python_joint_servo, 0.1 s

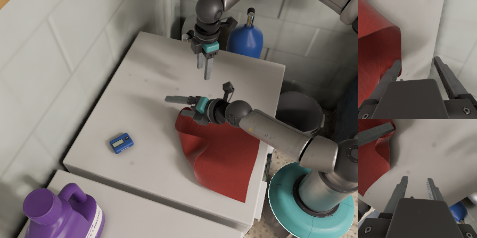R joints 113 80 -118 98 93 -84 20, 357 -410 954, 0 1 -100, -5 -100 -1, 40. L joints 69 -20 -94 47 58 -23 125, 479 -348 915, 40 -74 -54, 50 -32 81, 70. Torso joints 250. Camera 710 142 1684, -23 -49 -84, -90 44 -1
right.servo_j([1.974, 1.401, -2.066, 1.718, 1.627, -1.463, 0.342])
right.gripper.move(0.040)
left.servo_j([1.212, -0.342, -1.643, 0.816, 1.014, -0.396, 2.179])
left.gripper.move(0.070)
torso.move(0.250)

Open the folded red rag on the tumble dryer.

left.servo_j([1.249, -0.298, -1.632, 0.904, 1.024, -0.484, 2.202])
